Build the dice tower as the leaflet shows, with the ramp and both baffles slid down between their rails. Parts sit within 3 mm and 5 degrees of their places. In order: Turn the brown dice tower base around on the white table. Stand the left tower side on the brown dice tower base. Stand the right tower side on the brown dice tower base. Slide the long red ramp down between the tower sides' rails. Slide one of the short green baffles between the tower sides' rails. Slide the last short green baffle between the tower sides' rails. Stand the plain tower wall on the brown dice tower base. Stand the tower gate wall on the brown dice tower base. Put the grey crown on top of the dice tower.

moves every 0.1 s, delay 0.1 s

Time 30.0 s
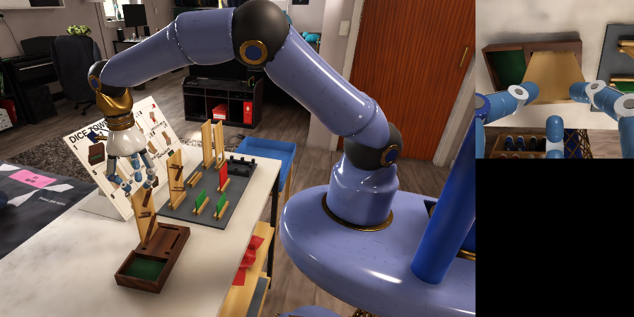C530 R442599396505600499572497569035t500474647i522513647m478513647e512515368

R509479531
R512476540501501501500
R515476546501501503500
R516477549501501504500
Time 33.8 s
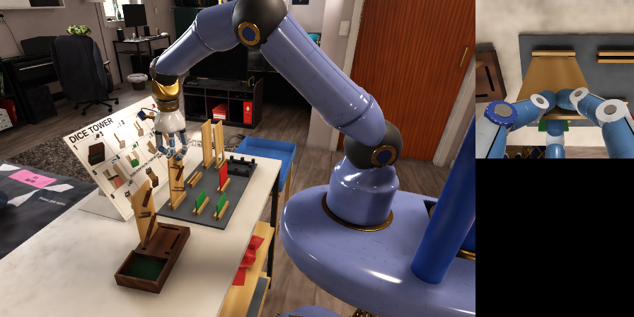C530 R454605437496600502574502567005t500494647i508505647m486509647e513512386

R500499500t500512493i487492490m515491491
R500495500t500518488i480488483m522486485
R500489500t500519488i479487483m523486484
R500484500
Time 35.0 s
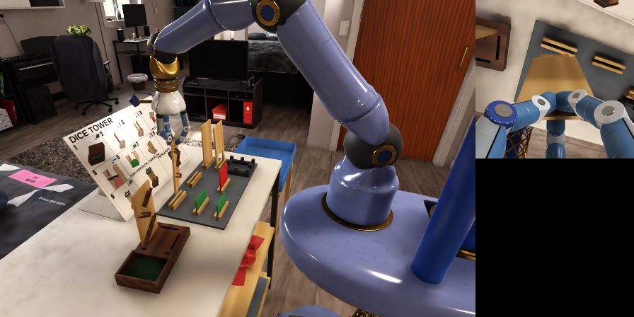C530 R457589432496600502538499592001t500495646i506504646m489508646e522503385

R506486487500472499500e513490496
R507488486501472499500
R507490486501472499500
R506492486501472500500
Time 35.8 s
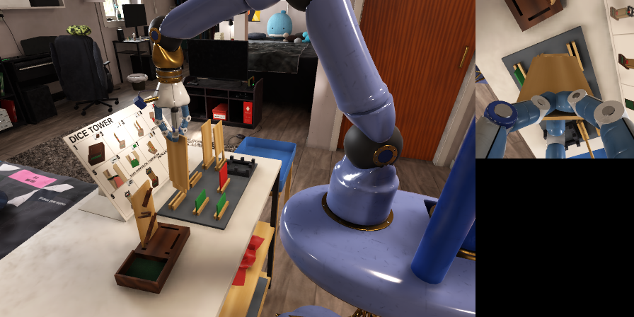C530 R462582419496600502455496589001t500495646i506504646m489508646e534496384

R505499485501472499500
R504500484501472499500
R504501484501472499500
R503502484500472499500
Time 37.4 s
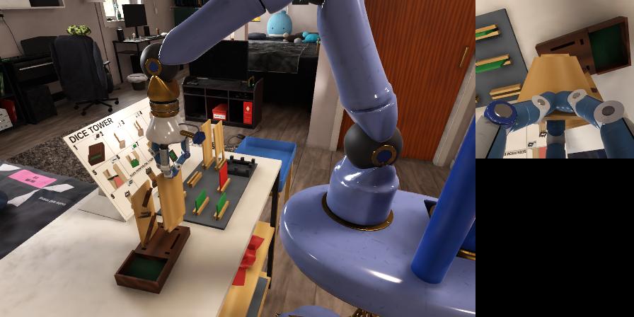C530 R463594392496600502417497445001t500495646i506504646m489508646e537494382

R498510491500485500500
R498508495500490500500
R499506498500495500500
R500503499500498500500
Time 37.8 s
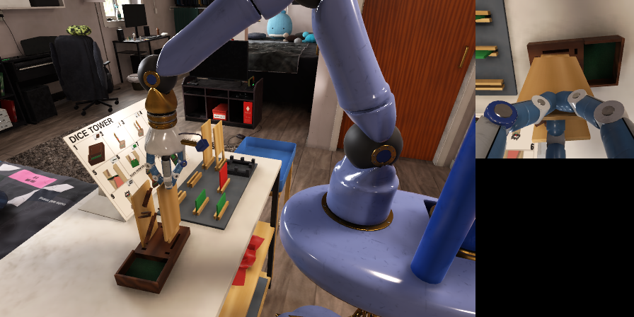C530 R462598390496600501427498432001t500495646i506504646m489508646e535495382

hold
hold
hold
R501499500500499500500
R501500499500497500500
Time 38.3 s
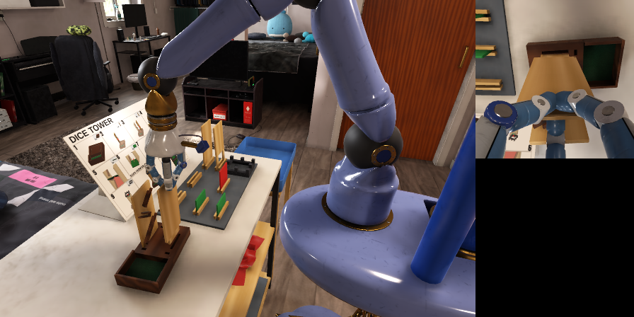C530 R462598389496600501427498431001t500495646i506504646m489508646e535495382

R502502499500496500500
R501504499
R501504499
R501505500
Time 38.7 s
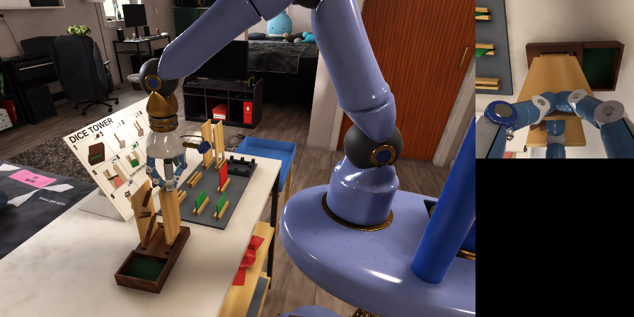C530 R463600389496600501430498428001t500495646i506504646m489508646e534495382

R501505500e498502496
R500505500
R499505500
R499505502
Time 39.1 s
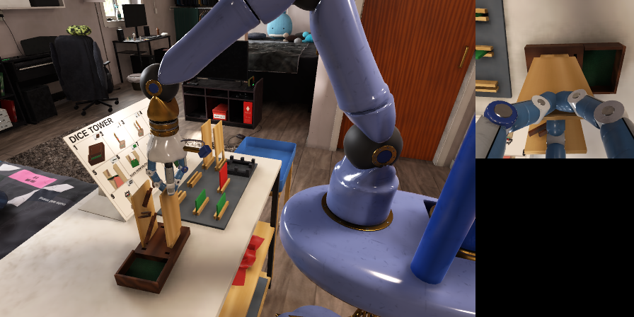C530 R463602389496600501430498428001t500495646i506504646m489508646e533496381

R499505502499499499500
R498504502
R498504502499500499500
R499505501
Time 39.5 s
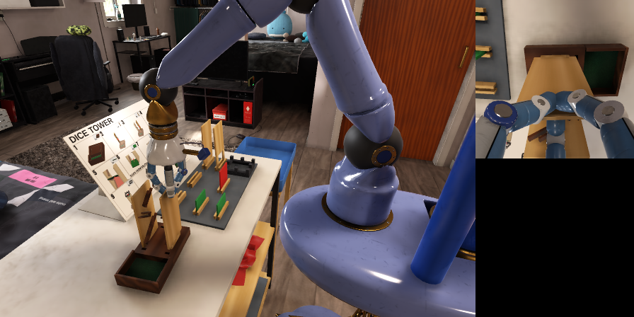C530 R462604390497600500431498428001t500495646i506504646m489508646e531497382

R500505500
R501504500
R501503500
R500501500
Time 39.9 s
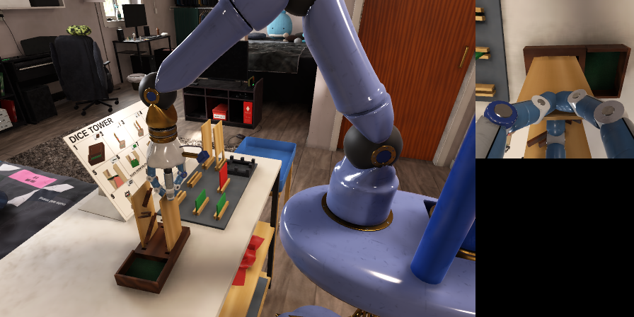C530 R462606390497600500430498428001t500495646i506504646m489508646e530498382

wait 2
Rt500509495i489493493m512493494
Rt500499500i499500500m501500500
Ri501500500m499500500
Rt500499500i501501500m499501500
Rt500499499i501501499m499501499
Rt500498499i502501499m498501499
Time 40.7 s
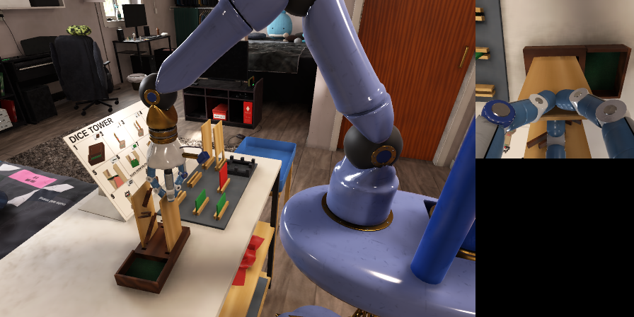C530 R462606390497600500430498428006t500493647i508505646m486510647e530498382

Rt500489500i507504500m492504500
Rt500489500i508504500
Ri507503501m495502501
Rt500497500m500499500
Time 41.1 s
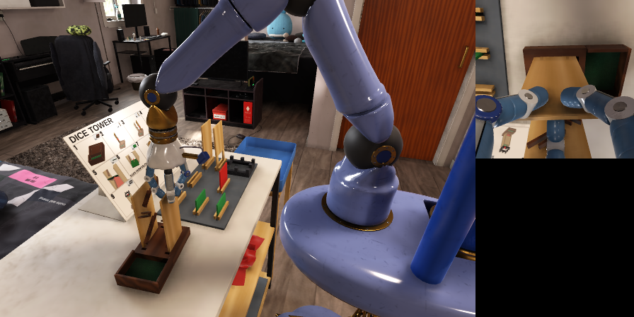C530 R462606390497600500430498428024t500482646i515509646m479513647e530498382

Rm502498500
Rm503497500
Rm503498500
hold
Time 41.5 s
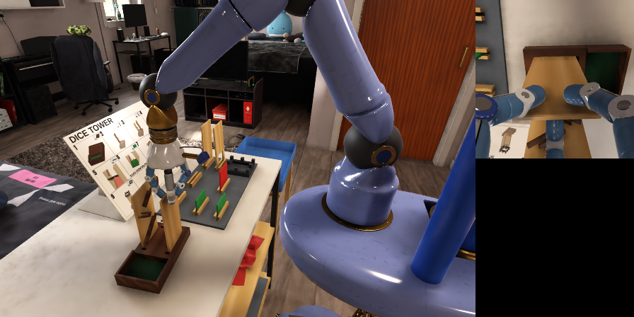C530 R462606390497600500430498428023t500481646i516509647m482510647e530498382

hold
R500495500
R501489500t500497500i503502500m498501500
R501485502t500492500i507504500m494503500
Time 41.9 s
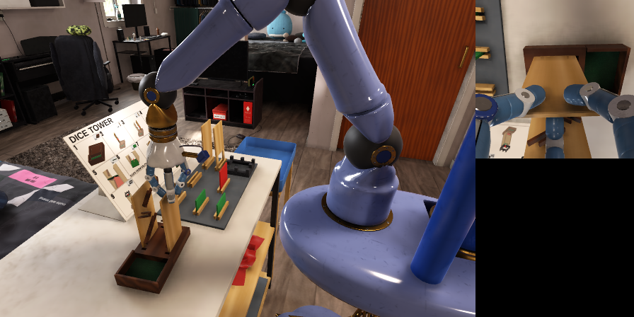C530 R462604390497600500430498428023t500481646i517509647m483510647e531497382

R502485505i506504500
R505487514
R510490525
R515492537
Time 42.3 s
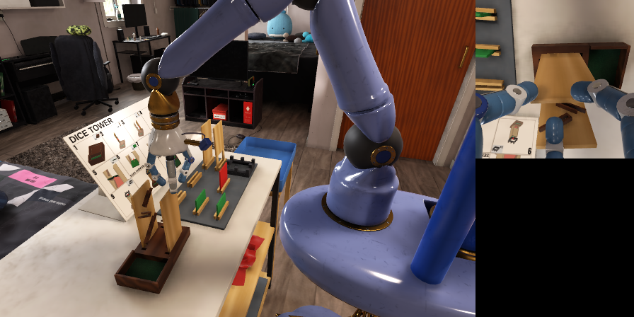C530 R464598396497600500430498428036t500473646i523513647m477513647e535495384

R518493546500501499500
R520494552500502498500
R521497553500502498500
R520506550501502499500
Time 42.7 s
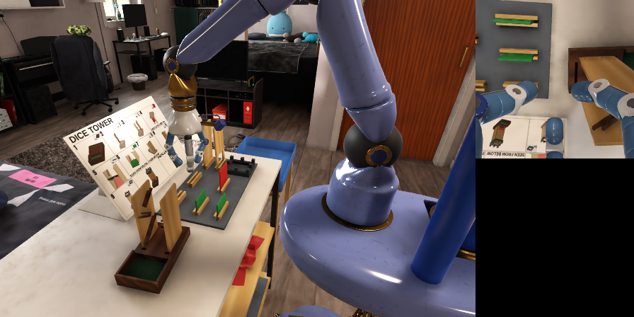C530 R473596417499600499429498430037t500473646i523513647m477513647e539494391

R520514546501502499500
R520520546501502499500
R521522548501502499500
R522521549501502499500
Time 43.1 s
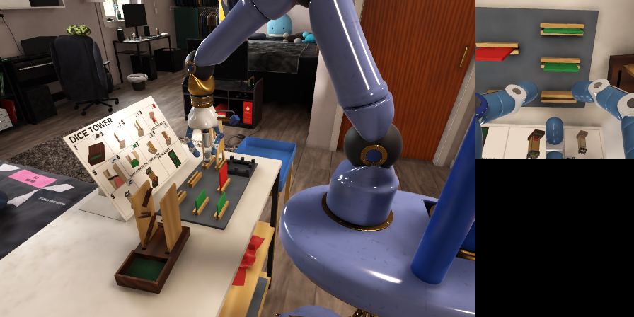C530 R482604438500600500427500432037t500473646i523513647m477513647e537496399

R522519548
R519516542
R515514533e492509516
R509511522
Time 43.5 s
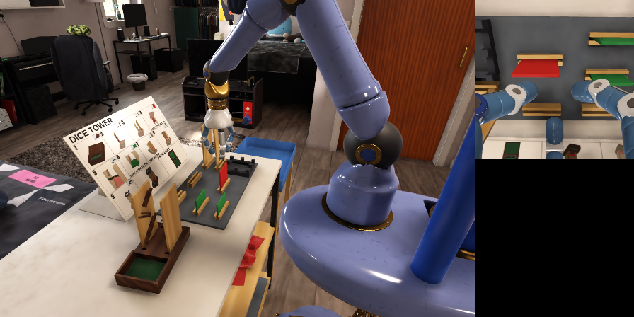C530 R490612456500600500426500432037t500473646i523513647m477513647e534500408

R505508512
R502504505
hold
hold
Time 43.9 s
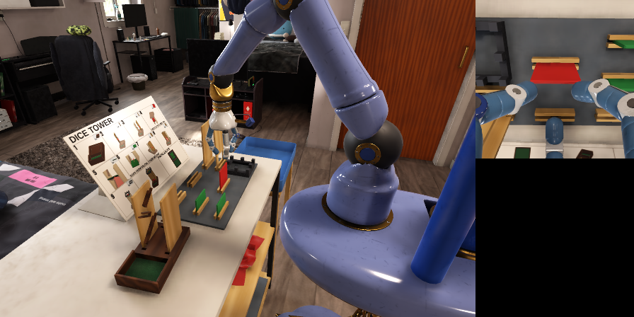C530 R492614459500600500426500432037t500473646i523513647m477513647e533502410

R500499500
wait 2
R500504500
R500510500
R499518500499500501500
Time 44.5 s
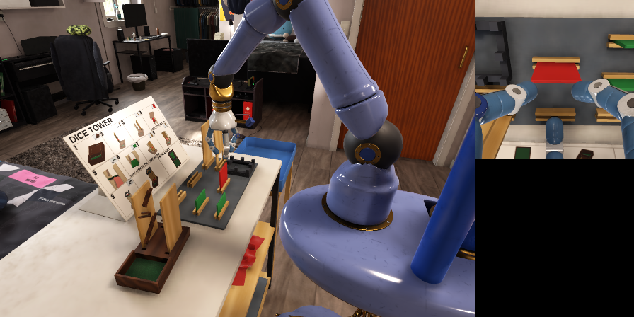C530 R492615459500600500426501432037t500473646i523513647m477513647e532502411

R499523499
R500526499500500501500
R500524499t500502500i498498500m503499500
R500518500t500504500i496497500m504498500
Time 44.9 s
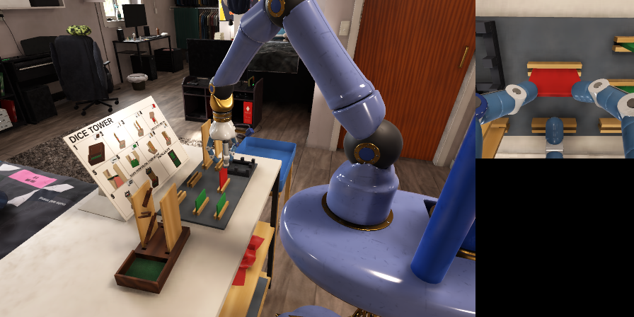C530 R491625459499600500426499433037t500473646i523513647m477513647e528507415

R500512500t500504500m504498500
R500506500t500501500i498499499m502499499
Rt500507498i491495496m510494496
Rt500501500i498499499m502499499
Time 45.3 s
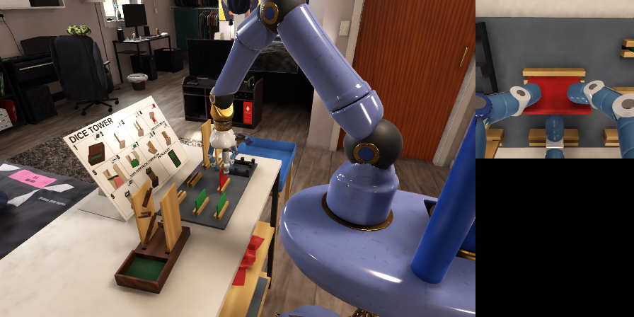C530 R491630459499600500426499433028t500477646i519511646m481511646e527508416

Rt500505498i493496497m507496497
Rt500499501i502502502m498501502
Rt500502501i500500502m500500502
Ri500500502m500500502
Rt500503501i498499501m503498501
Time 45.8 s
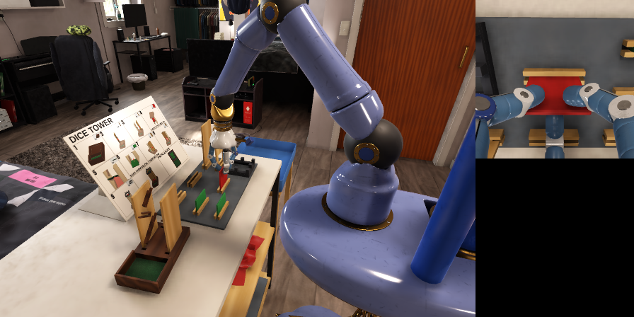C530 R491630459499600500426499432019t500481646i515509646m485509646e527508416

Rt500504500i496498500m504498500
Rt500505500i496498500m504498500
Rt500505500i496498500m505497500
Rt500505500i496498500
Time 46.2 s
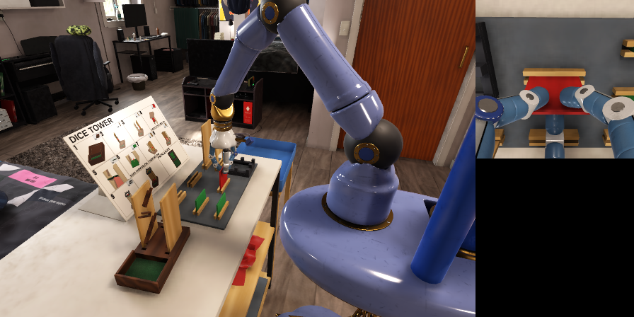C530 R491630459499600500426499432010t500486647i511507647m489506647e527508416

Rt500505500i498499500m500500499
Rt500506500i500501500m500500499
Rt500506500i501501500
Rt500505496i491495495m511493494
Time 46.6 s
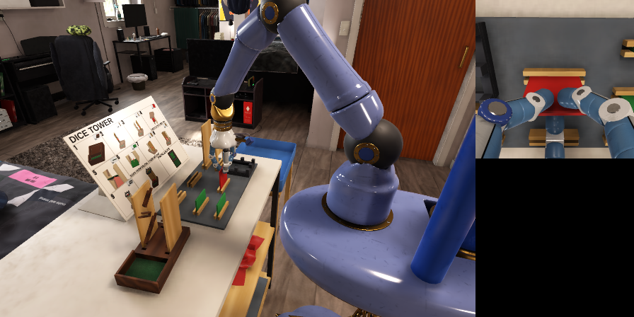C530 R491630459499600500426499433007t500492648i511506647m488507647e527508416

Rt500510493i483490490m520488488
Rt500515489i478487484m526485482
R500499500i481491487
R500494500i481491487
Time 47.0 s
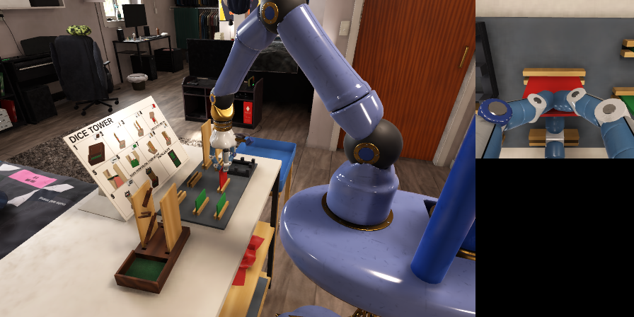C530 R491630459499600500426499433001t500493645i506502644m490506646e527508416

R500489500500501500500m523486484
R499485499499502501500
R497483498497504501500
R493483495494508500500
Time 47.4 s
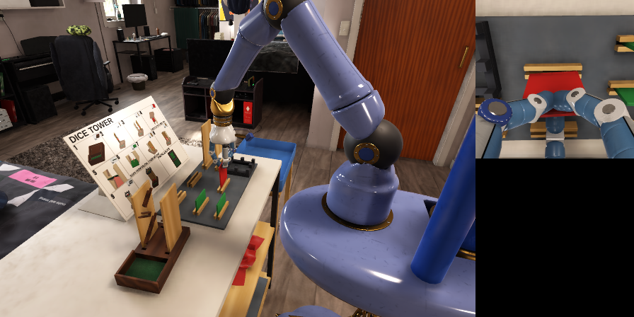C530 R491624459498600498424497435001t500493645i506501644m491506646e529506414

R488483491492512500500
R484482488489517501500
R483481487486520500500
R482482486484522499500
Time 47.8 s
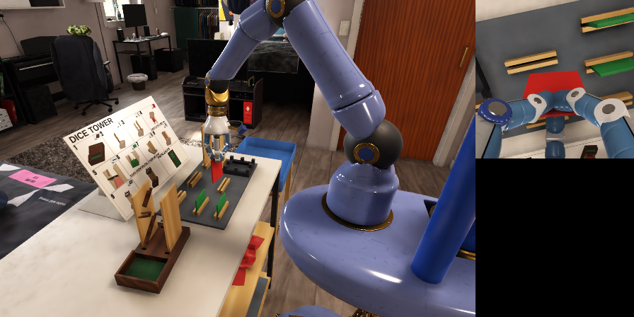C530 R484616453496598483411489456001t500493645i506501644m491506646e530506415

R481485484484523498500
R481488483483523496500
R481491483482523495500
R481495482482523494500
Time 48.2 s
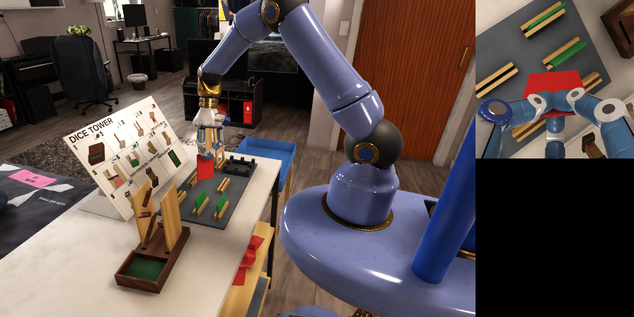C530 R476610446491592462401488492001t500493645i506501644m491506646e527509418

R483497481482522493500
R483500480482521492500
R482502479481520491500
R482504478481519489500e486519507
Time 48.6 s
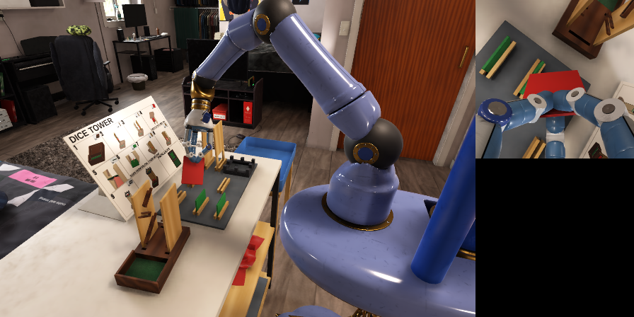C530 R468609436487580442403503525001t500493645i506501644m491506646e522516422

R483506478482518488500e486519506
R484508476483517489500e488518506
R486508477484515489500e490517505
R489508479486511491500e491515504
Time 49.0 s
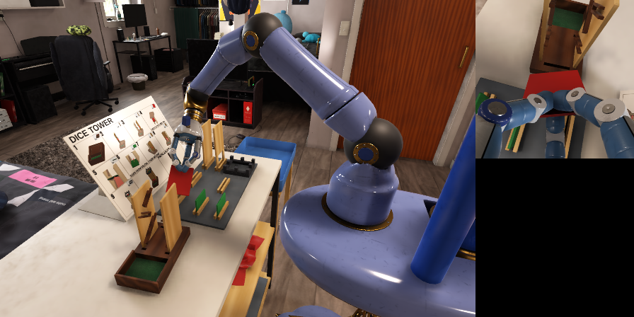C530 R461612426484566427415528545001t500493645i506501644m491506646e516524424

R491508482489508493500
R494507487493506495500
R497505491496503497500
hold
